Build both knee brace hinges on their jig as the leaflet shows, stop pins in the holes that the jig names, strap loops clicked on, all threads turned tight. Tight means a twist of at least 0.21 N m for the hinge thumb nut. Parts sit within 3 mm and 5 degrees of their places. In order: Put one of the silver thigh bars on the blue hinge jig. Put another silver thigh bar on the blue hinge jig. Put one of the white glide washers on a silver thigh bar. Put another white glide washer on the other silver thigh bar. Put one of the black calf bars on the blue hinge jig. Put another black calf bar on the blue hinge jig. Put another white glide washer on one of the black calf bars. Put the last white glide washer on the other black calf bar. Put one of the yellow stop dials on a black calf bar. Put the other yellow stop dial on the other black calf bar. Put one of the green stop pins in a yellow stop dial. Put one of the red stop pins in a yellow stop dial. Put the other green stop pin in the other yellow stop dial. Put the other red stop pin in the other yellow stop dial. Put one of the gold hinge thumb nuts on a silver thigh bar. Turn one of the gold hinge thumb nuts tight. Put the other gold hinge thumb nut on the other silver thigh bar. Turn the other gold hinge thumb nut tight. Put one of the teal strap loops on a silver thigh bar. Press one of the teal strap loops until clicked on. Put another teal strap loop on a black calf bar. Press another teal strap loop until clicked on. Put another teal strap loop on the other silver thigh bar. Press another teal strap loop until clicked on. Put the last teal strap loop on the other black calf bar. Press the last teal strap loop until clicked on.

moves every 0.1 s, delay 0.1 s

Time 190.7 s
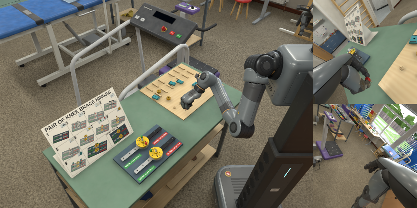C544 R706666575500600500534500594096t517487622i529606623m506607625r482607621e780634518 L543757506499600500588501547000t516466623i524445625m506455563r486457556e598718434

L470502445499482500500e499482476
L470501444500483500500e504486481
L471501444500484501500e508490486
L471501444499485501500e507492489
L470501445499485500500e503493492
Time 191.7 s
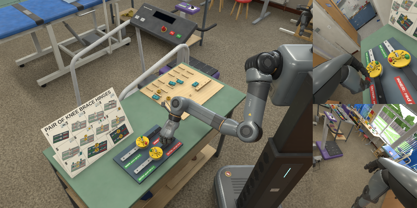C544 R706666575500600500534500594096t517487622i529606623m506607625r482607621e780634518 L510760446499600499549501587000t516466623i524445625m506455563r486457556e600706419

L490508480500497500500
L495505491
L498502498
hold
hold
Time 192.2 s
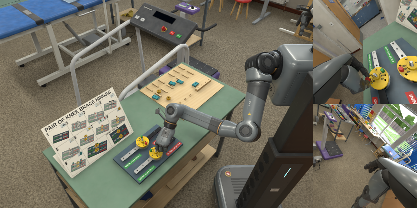C544 R706667575500600500534500594096t517487622i529606623m506607625r482607621e780633518 L506762439499600500545501589000t516466623i524445625m506455563r486457556e598705418

hold
L502501500
L502503500
L501505500
L501506500
L500505500
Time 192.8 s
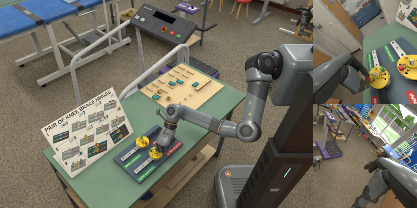C544 R706666575500600500534500594096t517487622i529606623m506607625r482607621e780633518 L507764439499600499545501589000t516466623i524445625m506455563r486457556e599705419

L500505500
L500505500t505490497
L500506500
L500506500
L500505500
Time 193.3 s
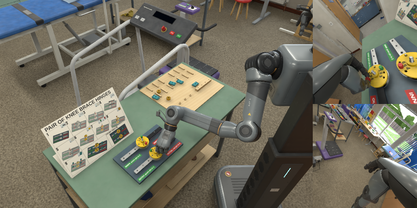C544 R706666575500600500534500594096t517487622i529606623m506607625r482607621e780633518 L507767439499600499545501589000t517466623i524445625m506455563r486457556e599706419

L500503500
hold
hold
L500499500t502492498i499509497
Lt501497499i500503499
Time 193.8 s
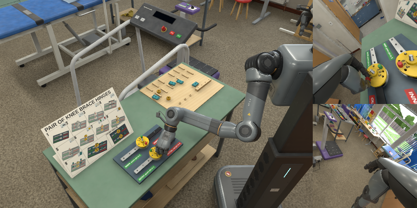C544 R706666575500600500534500594096t517487622i529606623m506607625r482607621e780633518 L507768439499600499545501589000t518467623i524445625m506455563r486457556e599706420

L500498500t500501500i500499500
Lt500501500
L500499500t500502500i500499500
L500499500t500502500i500498500
L500498500t500505500i500494500m500500501r500501501
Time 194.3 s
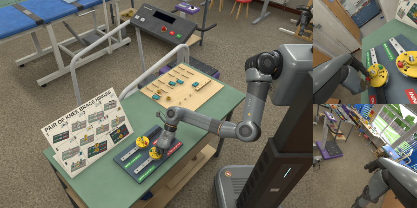C544 R706666575500600500534500594096t517487622i529606623m506607625r482607621e780633518 L507768439499600499545501589004t517469623i524442625m506455563r486457556e599706420

L500496500t500510500i501488500m500501505r500501505
L500488500t500514500i502484500m500500506r500501505
L500481503t500514500i502485500m500500506r500501505
L502480516500502500500t500508500m500500506r500501505
L504485533500505500500t500503500m500500505r500501505e493501503
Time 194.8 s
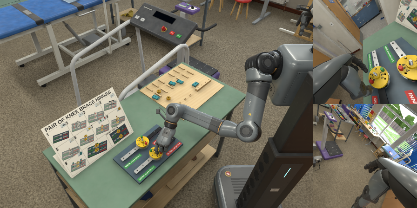C544 R706666575500600500534500594096t517487622i529606623m506607625r482607621e780633518 L507761440498600499545501589028t517484624i526424625m506456570r487458562e599706419

L506494548500508500500m500500504r500501504e489505508
L506502556500510500500e487509513
L506506559500512500500e486511516
L507508559500513499500e485511518
L507508559500514499500e484510520
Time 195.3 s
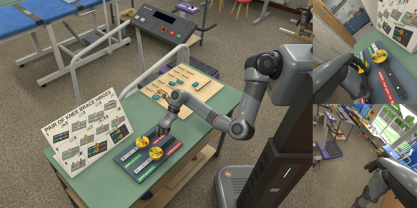C544 R706667575500600500534500594096t517487622i529606623m506607625r482607621e780634518 L511760468498600499561502579031t517486624i526422625m506456575r487460567e594709424

L507508558500514500500e484509521
L507509559500514500500e484509523
L507508559501515499500e483509524
L507508559501515499500e483508526
L507508558500515500500e484508529
